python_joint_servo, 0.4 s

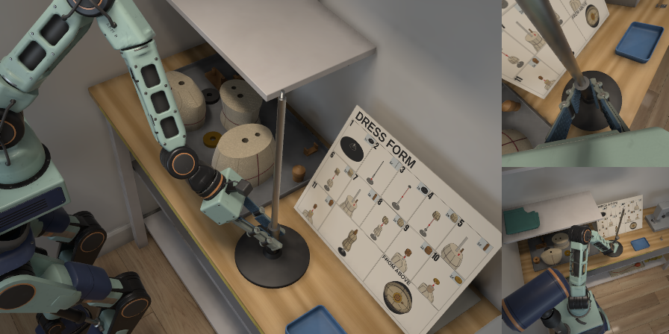R joints 17 39 -36 125 147 29 45, 425 -429 78, 48 -50 -72, -72 -70 1, 24. Torso joints 312. Base. Camera -49 -1024 1168, 38 54 -75, 83 -56 1
arm.servo_j([0.292, 0.680, -0.629, 2.183, 2.560, 0.503, 0.785])
arm.gripper.move(0.024)
torso.move(0.312)
base.move(0.000, 0.000, 0.000)

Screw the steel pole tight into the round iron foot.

arm.servo_j([0.287, 0.676, -0.630, 2.186, 2.561, 0.493, 0.789])
arm.gripper.move(0.066)
